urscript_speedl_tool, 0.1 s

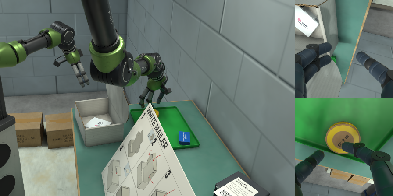R 62 701 1261, -12 98 13, -73 0 -69, 47, tips 0 -41 145, 12 5 146, -12 41 146. L -233 625 1291, 40 91 -12, -25 24 94, 40, tips 0 29 145, 12 -28 146, -12 -28 147. Base. Camera 1585, 3 47 88, 100 -6 0

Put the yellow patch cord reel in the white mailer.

speedl(in_tool([0.000, 0.000, 0.000, 0.00, 0.00, 0.00]), a=5) # right
rq_move(176) # right
set_thumb([0.000, 0.000, 0.000]) # right
set_index([0.000, 0.010, 0.014]) # right
set_middle([0.000, 0.000, 0.000]) # right
speedl(in_tool([0.000, 0.000, 0.000, 0.00, 0.00, 0.00]), a=5) # left
rq_move(175) # left
set_thumb([0.000, 0.000, 0.000]) # left
set_index([0.000, 0.000, 0.000]) # left
set_middle([0.000, 0.000, 0.000]) # left
set_base([0.000, 0.000, 0.00])
